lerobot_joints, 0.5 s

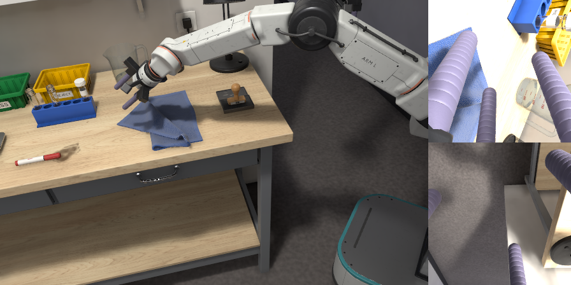R joints 137 22 79 104 99 107 -137, 435 24 1111, 0 0 -100, 0 100 0, 116. L joints 128 15 -9 58 12 -22 -95, 916 494 1020, 75 17 -64, 62 14 77, 65. Torso joints 635. Camera 97 1112 1605, 48 -61 -64, -83 -56 -9
{"right_j1.pos": 136.8, "right_j2.pos": 22.4, "right_j3.pos": 78.8, "right_j4.pos": 104.4, "right_j5.pos": 99.3, "right_j6.pos": 106.8, "right_j7.pos": -137.0, "right_grip.pos": 100, "left_j1.pos": 128.4, "left_j2.pos": 14.9, "left_j3.pos": -9.2, "left_j4.pos": 57.9, "left_j5.pos": 11.9, "left_j6.pos": -21.6, "left_j7.pos": -95.0, "left_grip.pos": 56, "t1.pos": 634.7}

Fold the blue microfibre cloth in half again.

{"right_j1.pos": 136.8, "right_j2.pos": 22.4, "right_j3.pos": 78.9, "right_j4.pos": 104.5, "right_j5.pos": 99.3, "right_j6.pos": 106.8, "right_j7.pos": -137.0, "right_grip.pos": 100, "left_j1.pos": 118.1, "left_j2.pos": 17.8, "left_j3.pos": -2.6, "left_j4.pos": 37.3, "left_j5.pos": 13.8, "left_j6.pos": -35.0, "left_j7.pos": -95.3, "left_grip.pos": 56, "t1.pos": 634.8}
